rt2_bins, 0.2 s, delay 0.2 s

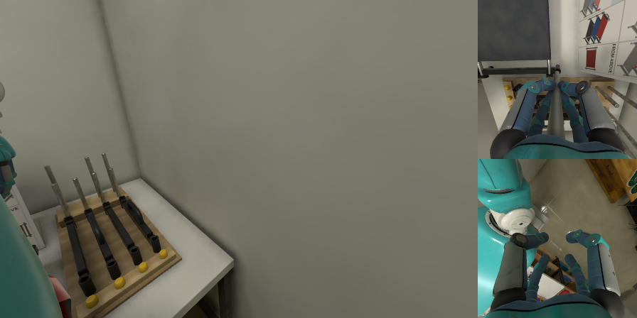R -81 -306 709, -1 -19 -98, -100 0 1, 40, tips 0 -27 123, 27 0 123, 0 27 123, -27 0 123. L 22 646 225, -19 0 -98, -68 72 13, 6, tips 0 10 123, 12 0 123, 0 -10 122, -9 0 122. Base. Head 43 23. Camera 143 63 438, 67 63 -39, 68 -73 0

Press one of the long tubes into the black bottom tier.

0 128 128 128 128 128 128 173 128 128 128 128 128 128 128 128 128 128 128 128 128 128 127 128 128 128 255 128 128 128 128 129 128 128 128 128 128 128 129 128 128 128 128 128
